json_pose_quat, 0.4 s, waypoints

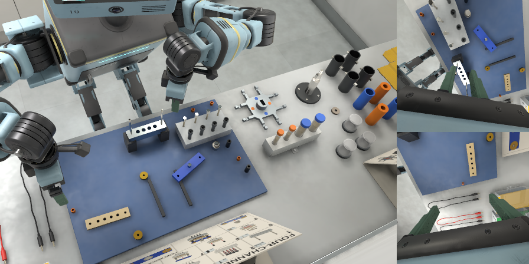R 513 -320 244, 0 1 -100, 99 -10 0, 110. L 432 53 237, 0 0 -100, 76 -65 0, 30. Base. Camera 943 -278 1066, -41 34 -85, 50 86 11
{"right": {"position": [0.513, -0.320, 0.244], "rotation": [0.003, -0.742, -0.670, -0.004], "gripper": 0.110}, "left": {"position": [0.432, 0.053, 0.237], "rotation": [0.001, 0.908, 0.418, 0.001], "gripper": 0.030}, "base": [0.000, 0.000, 0.000]}

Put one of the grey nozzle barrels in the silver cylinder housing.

{"left": {"position": [0.459, 0.095, 0.148], "rotation": [0.000, 0.777, 0.629, 0.003]}}
